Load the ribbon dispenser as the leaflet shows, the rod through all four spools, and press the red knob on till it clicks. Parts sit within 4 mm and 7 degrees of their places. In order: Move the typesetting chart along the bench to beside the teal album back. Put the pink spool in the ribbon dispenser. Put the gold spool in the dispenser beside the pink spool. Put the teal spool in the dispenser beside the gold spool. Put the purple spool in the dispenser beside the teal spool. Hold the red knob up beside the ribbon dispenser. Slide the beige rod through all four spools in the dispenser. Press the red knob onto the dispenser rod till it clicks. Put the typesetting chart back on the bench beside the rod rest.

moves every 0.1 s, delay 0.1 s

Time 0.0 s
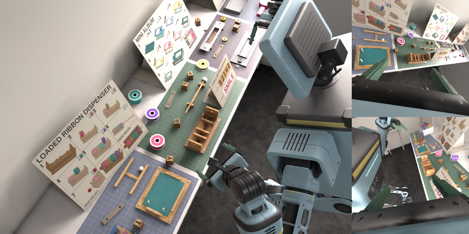C557 R590734487466549420411509544110e655768542 L529735364466564569572470563110e576758283

hold
B501497498
B504491492
B509482485
B512475479
B513471476
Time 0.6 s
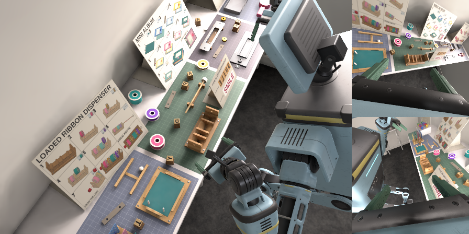C557 R593734493463549421412509547110e659768546 L528736373468564570574470561110e573758289

B513472476
B511476480
B508483486
B504492493
hold
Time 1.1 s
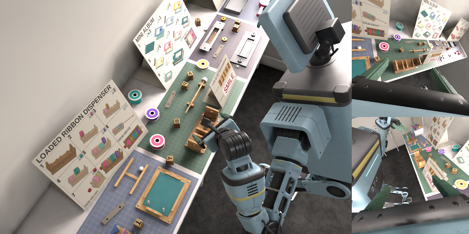C557 R601734512458549424416510553110e671768560 L528735396473564572578470555110e566758310

hold
hold
hold
hold
hold
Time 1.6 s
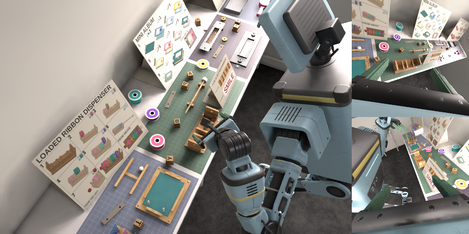C557 R601734512458549424416510553110e672768560 L528735396473564572578470555110e566758310

hold
L502506521500508499460
L503512543500515497460
L503515551499518496460
L504515550500519497460
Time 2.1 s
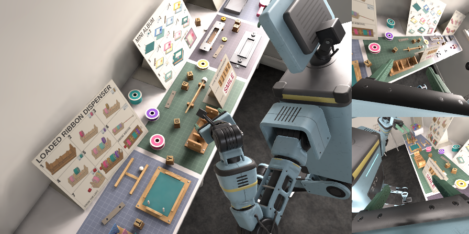C557 R601734511458549424416509553110e672768560 L529739407486565575584468544080e562754311

L505515549500519497463
L504515548500518497500
L504514549500518497500
L504514549500518497500
L503514548500518497500e465454541
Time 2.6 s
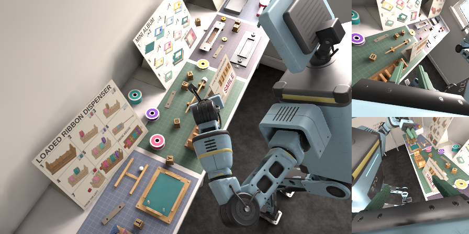C557 R601734511458549424416509553110e672768560 L531747434516566573592463513036e545731319

L503515548500518496500e465464548
L503514548500518496500e466474555
L503514548501518497500
L503516546501519497500
L503520543500518497500
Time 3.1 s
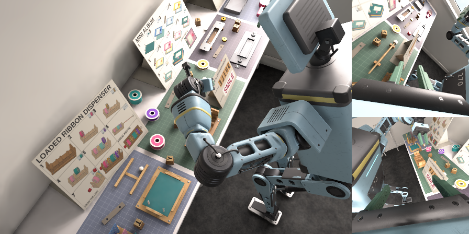C557 R601734511458549424416510553110e672768560 L533755460544565562588457482036e527713346

L503532532500516497500
L503539518500514497500
L501528507500508498500
L500510502
L500501500
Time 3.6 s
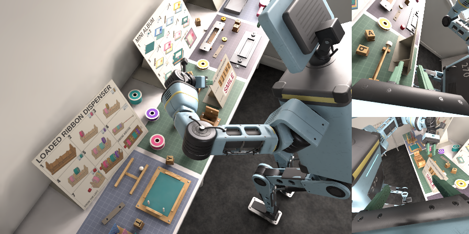C557 R601734512458549424416510553110e672768560 L534769472561562549579452462036e518718371

hold
hold
L510502514496502501500
L521505527492503501500e498492537
L524512528493502501500e498498536
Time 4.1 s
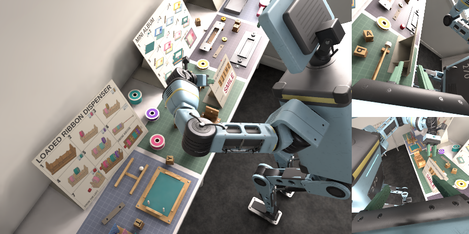C557 R601734511458549424416509553110e672768560 L537770475561565546579452463036e518717373

L521518519
L518520513
L517520511501500500464
L512512508
L504504503
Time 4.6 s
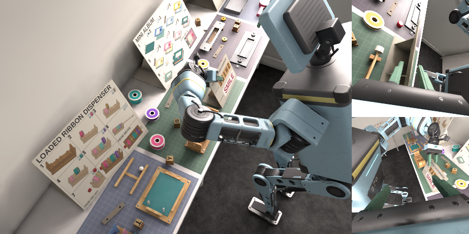C557 R601734511458549424416510553110e672768560 L548779484561567543579451464029e517719387

hold
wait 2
L500501500
hold
hold
L500483500
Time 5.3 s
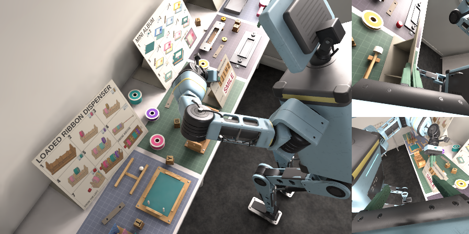C557 R601734511458549424416509553110e672768560 L548780485561566543579450464002e517719387

L501465500500500500500
L501456501
L501460500
L500475500
L500491500
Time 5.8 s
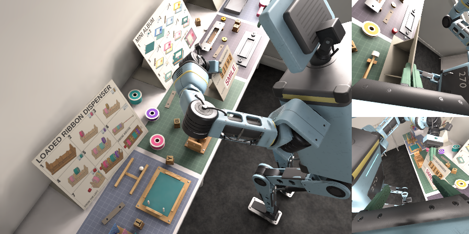C557 R601734511458549424416509553110e672768560 L549762485561567543579451464002e519709385

hold
hold
hold
L492490481500493500500
L483480462500487500500
L480480452500484500500e510494437
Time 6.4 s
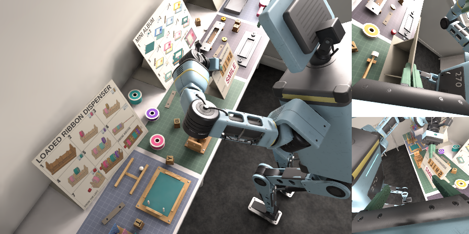C557 R601734512458549424416510553110e672768560 L548760482559567545580450467002e519708381

L480489451500484499500e513503437
L479496451500483499500e517510437
L479500450499483500500
L480502449499483500500
L480502450500483500500
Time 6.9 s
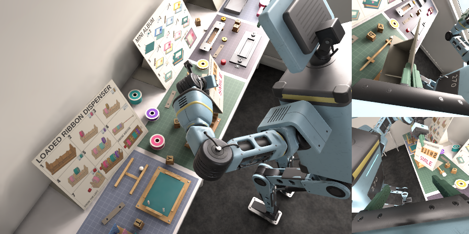C557 R601734512458549424416510553110e672768560 L536754456543567561587450494002e528710346

L479502450500483500500
L478502450500483500500
L478503449499482500500
L478503448499482499500
L478503448499482499500e536551477
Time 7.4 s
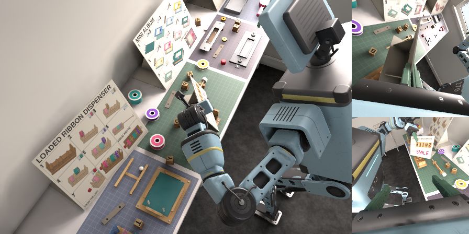C557 R601734511458549424416510553110e672768560 L523755426518566573583450525002e549739316

L478503448499482500500e535544484
L477503447499482500500e534538488
L477502447500483500500e531532492
L477503447499483500500e528526494
L477502446499482500500e525521496
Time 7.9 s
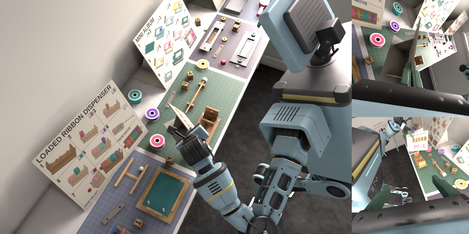C557 R601734511458549424416510553110e672768560 L511756398494566575571450550002e566758310

L478502446499482500500e522517497
L478502445499482500500e520513497
L477502445500482500500e517509498
L478503446500482500500
L480511451499484500500
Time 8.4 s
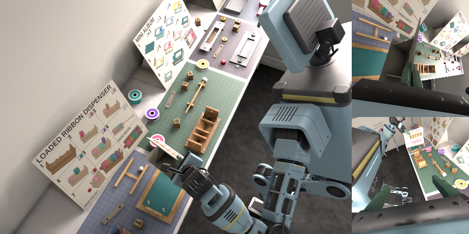C557 R601734511458549424416509553110e672768560 L500757372472566570553450569002e575765309

L484520459499487500500
L490529476499492500500
L497534491
L500528499
L500517500
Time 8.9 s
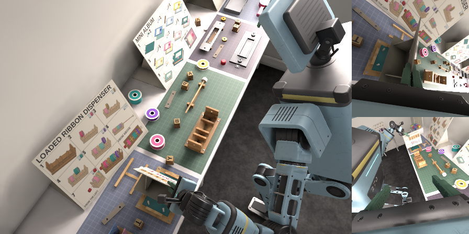C557 R601734511458549424416510553110e672768560 L493769355460567563539450578002e582770310

L500508500
L500503500500500500533
L500501500
hold
hold
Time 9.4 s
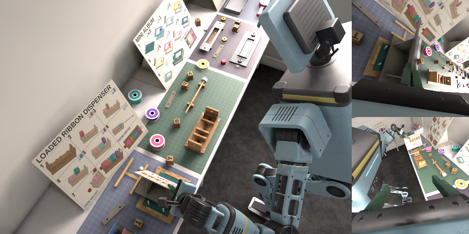C557 R601734511458549424416510553110e672768560 L493774355460567562539451578002e584772310

L500500500
hold
hold
hold
hold
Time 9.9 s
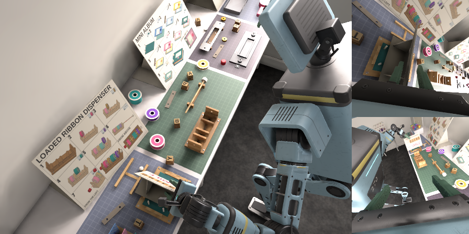C557 R601734511458549424416510553110e672768560 L493774355459567562539451578035e584772310

hold
L508488489
L515477478
L518472474
L516472479500500500500
L512477503499500501500
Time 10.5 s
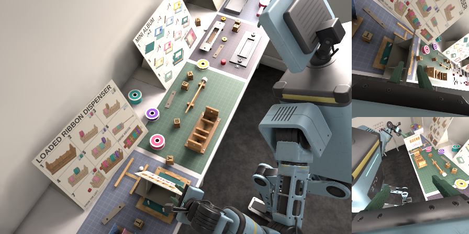C557 R601734511458549424416509553110e672768560 L499764346459567562539451578035e586771309

L507483529498501502500
L503489545498501503500
L501493549498501503500
L500494551498501503500
L500494551498501502500
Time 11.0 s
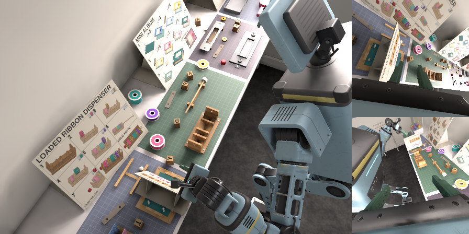C557 R601734511458549424416510553110e672768560 L502757364457567560542455579035e584769309

L500494551498501502500
L500494550498501503500
L500494550498501503500
L500494550498501503500
L500494550498501503500
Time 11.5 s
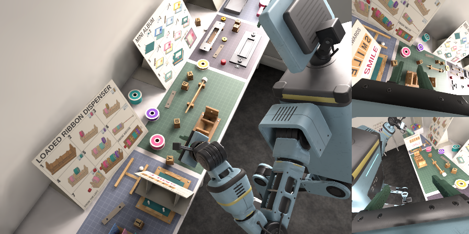C557 R601734511458549424416509553110e672768560 L502754392455568558545461580035e571759309

L500494550498500503500
L500493550498500503500
L500493551498501503500
L500494550498501503500
L500495547498501503500
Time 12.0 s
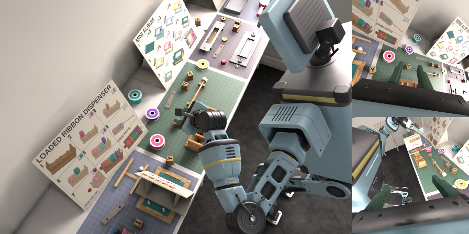C557 R601734511458549424416510553110e672768560 L503751422452568555548467582035e546732318

L500496529
L499498510
hold
hold
L500500500
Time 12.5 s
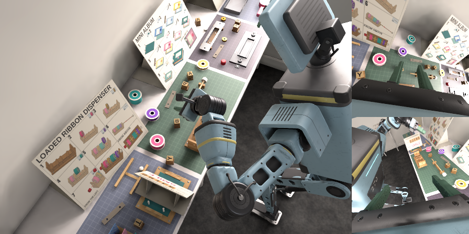C557 R601734511458549424416509553110e672768560 L503750430451568555549469582035e541725324

hold
B500501500
B500503501
B500507503
B499511505
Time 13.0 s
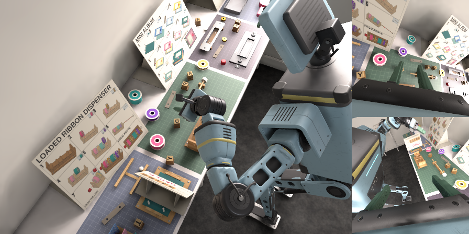C557 R601734511458549424416509553110e672768560 L502750429451568555549469582035e540725323

B499515506
B499518506
B499521508
B499524509
B499527510
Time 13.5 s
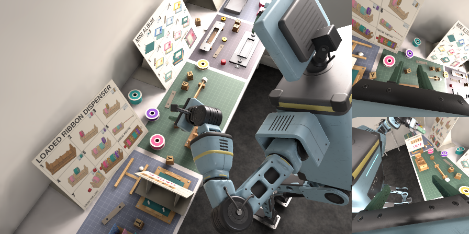C557 R593734502460549423414510551110e664768553 L497750417449568554546469583035e538725314

B498529511
B498531512
B498533513
B498535514
B498537514
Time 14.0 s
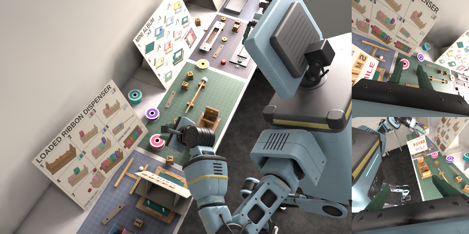C557 R581734485463549421412510547110e650768540 L489750396447568551543469585035e534725295

B498538515
B498539515
B498539515
B498539515
B498539515
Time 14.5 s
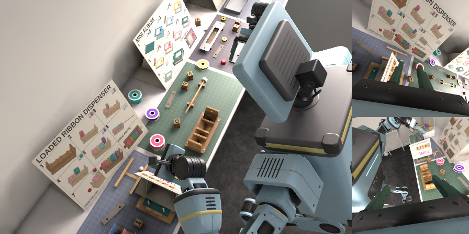C557 R566734463468549419410510542110e632768522 L479750369444568548538469587035e531725271

B498538514
B498537514
B498535514
B498533513
B498531512
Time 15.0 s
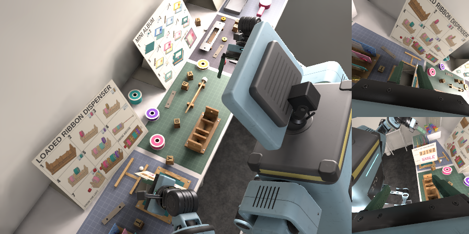C557 R553734441472549417408510537110e616768504 L472750343442568545533469589035e528725247

B498529511
B499527510
B499524509
B499521508
B499518507
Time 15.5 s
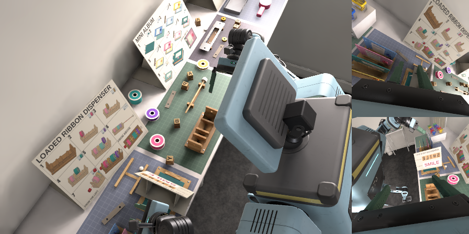C557 R545734425475549416406510533110e604768489 L467750323440568543530469590035e527725230

B499514506
B500510504
B500507503
hold
hold
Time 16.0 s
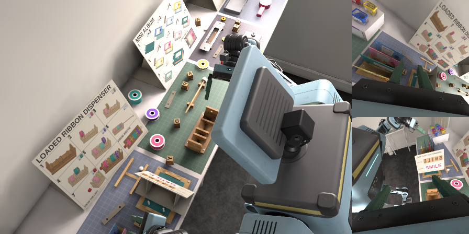C557 R541734418477549416406510532110e599768482 L465750315439568542528469591035e527725221

hold
hold
hold
R490508497501508499476
R481516495501516499500
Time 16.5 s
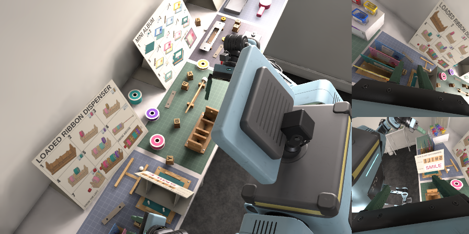C557 R541735418476549416406510533110e599768482 L465750315439568542528469591035e527725221

R477518495501519499500
R477518495502519498500
R477519495502519498500
R477519495502519499500
R478518495502519499500
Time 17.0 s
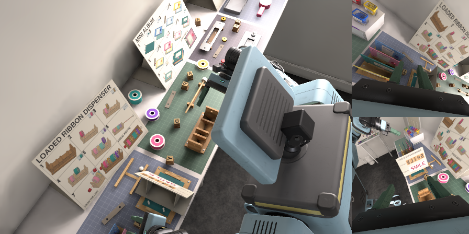C557 R529745415451554431423511563086e603769482 L465750315439568542528469591035e527725221

R478518495502519499500
R478518496501519499500
R478518496501519498500
R478518496502519498500
R479518496502519499500
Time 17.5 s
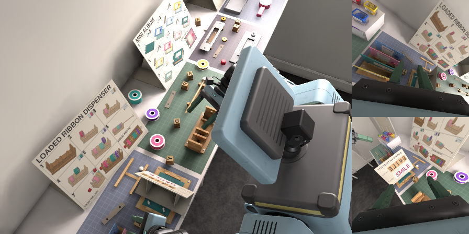C557 R516755413432557455451510587086e598772480 L465750315439568542528469591035e527725221

R479518497502519499500
R479519497502519498500
R479519497502519498500
R480518497502519499500
R480518497501519499500
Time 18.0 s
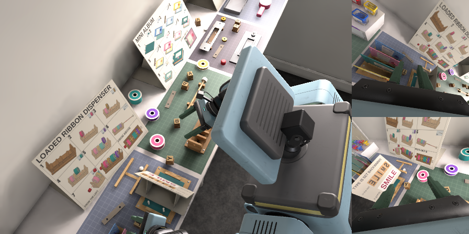C557 R505766411423561483484507599086e585778471 L465750315439568542528469591035e527725221

R481519497501519498500
R481520497502519498500e476501481
R480520497502518498500e475490488
R480521498502518498500e476487490
R480525500502518498500e475480493
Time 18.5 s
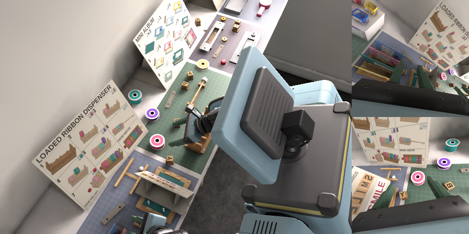C557 R494777410424563513520503598086e572780461 L465750315439568542528469591035e527725221

R479533503502518498500e477473499
R479538507501516498500e480474500
R487526506500509499500e488482500
R496510503500503499500e495490502
Re499495502
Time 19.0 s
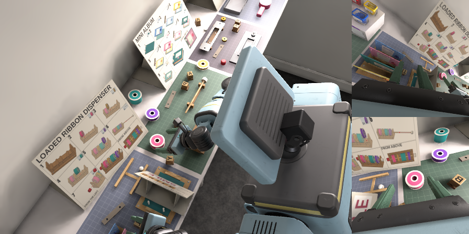C557 R485791412431564534544500590086e562769459 L465750315439568542528469591035e527725221

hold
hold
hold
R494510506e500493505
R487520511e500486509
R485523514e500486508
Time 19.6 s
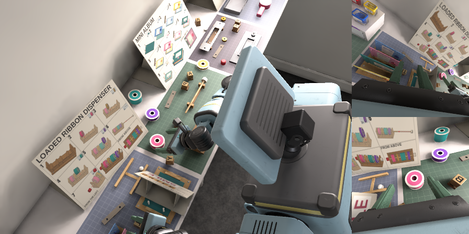C557 R485793413431564534544500590086e561766460 L465750315439568542528469591035e527725221

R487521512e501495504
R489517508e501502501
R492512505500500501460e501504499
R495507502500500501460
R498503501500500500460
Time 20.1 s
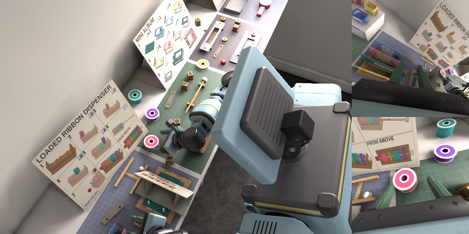C557 R478803419431564534544500590084e561764462 L465750315439568542528469591035e527725221

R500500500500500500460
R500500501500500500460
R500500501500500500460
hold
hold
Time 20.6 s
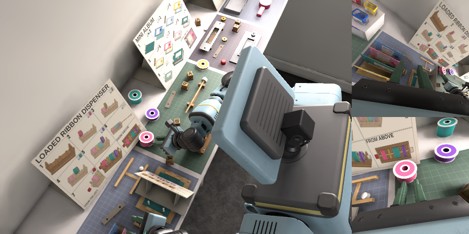C557 R478804419431564534544500590012e562764462 L465750315439568542528469591035e527725221

hold
R503482492500498500540
R502466485500495500540
R487468479500489501540
R473481477500486501540
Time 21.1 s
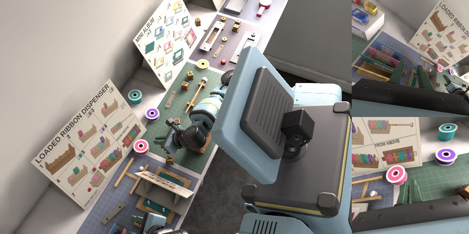C557 R478796416430564532541500591015e560761462 L465750315439568542528469591035e527725221

R477491485500490501540
R491496494500496500540
R499499499500499500528
hold
hold
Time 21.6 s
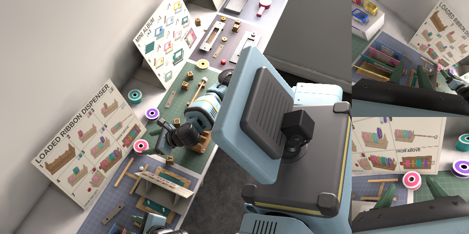C557 R470791410426563521528500596086e557758459 L465750315439568542528469591035e527725221

hold
hold
R492510503e499501498
R484521505e498504495
R482524506
R483521505
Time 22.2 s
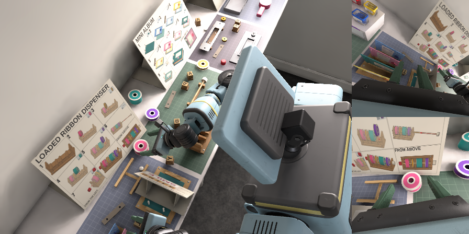C557 R467795411426563521528500596086e556759458 L465750315439568542528469591035e527725221

R487517504
R491513502500500501460
R495507502501500501460
R498503501501500500460
R499500500500499500460
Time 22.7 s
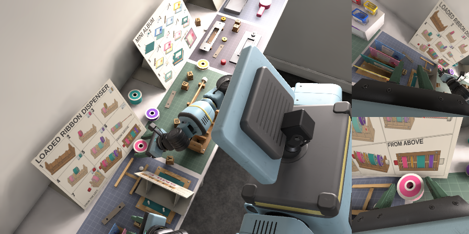C557 R460804413425563522528500596070e555762455 L465750315439568542528469591035e527725221

R500500500500500500490
R500500500500500500490
R500500499500500500490
hold
hold
hold
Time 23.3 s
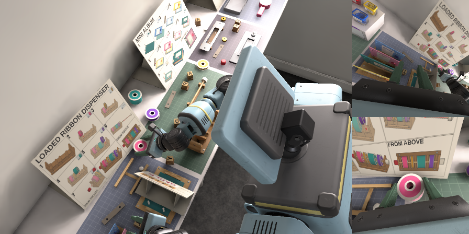C557 R460804413425563522528500596063e555762455 L465750315439568542528469591035e527725221

R506478499496503498500
R512457498491505496500
R518456499487504496500e504481516
R523468501484502496500
R524480503482501497500
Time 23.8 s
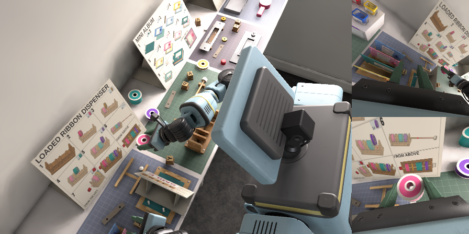C557 R466789412429569516533513594063e556757459 L465750315439568542528469591035e527725221

R524488503481499497500
R524493502480498498500
R524494502480498498500
R525495503481499497500
R525494503482501496500
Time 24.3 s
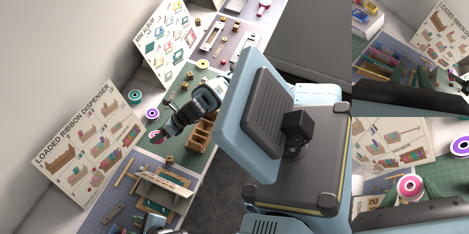C557 R479784413432573489533544584063e569759471 L465750315439568542528469591035e527725221

R524494503482503495500e524501516
R523495503483504494500
R522496504484506492500
R521496503485508491500
R519496503486509491500
